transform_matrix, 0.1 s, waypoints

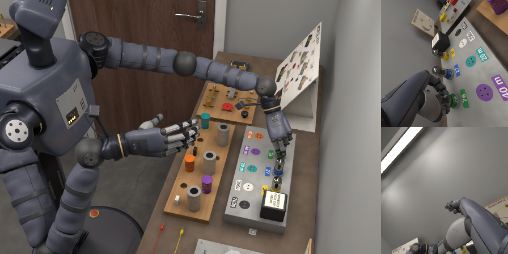R 491 -92 388, 33 93 -14, 91 -28 29, 96, tips 15 -12 123, 21 106 124, 4 106 125, -13 107 122, -28 104 102. L 734 259 42, 31 12 -94, -39 92 -1, 20, tips 8 -27 124, 19 -60 124, 6 -64 126, -10 -43 56, -22 -41 51. Base. Camera 789 -816 1072, -25 70 -67, 94 34 0
right matrix: -0.235 0.915 0.329 0.491 0.222 -0.280 0.934 -0.092 0.946 0.292 -0.137 0.388; gripper: 0.096; thumb: 0.015 -0.012 0.123; index: 0.021 0.106 0.124; middle: 0.004 0.106 0.125; ring: -0.013 0.107 0.122; little: -0.028 0.104 0.102
left matrix: -0.869 -0.388 0.308 0.734 -0.369 0.922 0.121 0.259 -0.331 -0.008 -0.944 0.042; gripper: 0.020; thumb: 0.008 -0.027 0.124; index: 0.019 -0.060 0.124; middle: 0.006 -0.064 0.126; ring: -0.010 -0.043 0.056; little: -0.022 -0.041 0.051
base: 0.000 0.000 0.000

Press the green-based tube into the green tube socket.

right matrix: -0.229 0.916 0.329 0.498 0.223 -0.279 0.934 -0.091 0.948 0.287 -0.140 0.385
left matrix: -0.867 -0.395 0.304 0.740 -0.374 0.919 0.128 0.264 -0.330 -0.003 -0.944 0.049; gripper: 0.004; thumb: 0.018 -0.066 0.107; index: 0.021 -0.044 0.118; middle: 0.005 -0.040 0.114; little: -0.021 -0.041 0.051
base: 0.000 0.000 -0.001
